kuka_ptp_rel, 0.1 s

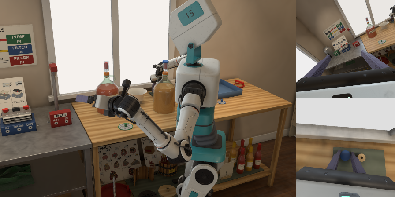R joints 76 77 -108 47 -85 44 35, 408 -798 27, 21 -36 -91, -86 -51 0, 41. L joints 5 65 52 91 116 -90 118, 426 482 452, 73 -63 -27, -67 -61 -41, 128. Torso joints 386. Base. Camera -25 1582 950, 19 -91 -38, -98 -21 1

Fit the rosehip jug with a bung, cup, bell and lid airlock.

R: PTP_REL {A1 2.31, A2 1.22, A3 0.73, A4 1.93, A5 -2.52, A6 2.35, A7 0.95}
R: GRIP(29.1)
L: PTP_REL {A1 0.02, A2 0.04, A3 -0.10, A4 -0.02, A5 0.01, A6 0.06, A7 -0.01}
